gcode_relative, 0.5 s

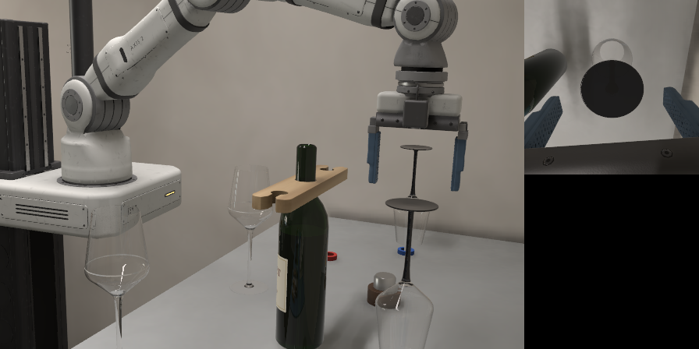R 730 -195 1075, 0 0 -100, 100 -2 0, 104. Base. Camera 802 -1058 1241, -32 93 -19, 94 34 2

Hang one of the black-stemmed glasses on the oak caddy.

G91 G1 X0.6 Y-0.1 Z-40.3 A0.2 B-0.6 C0.0 S94.6
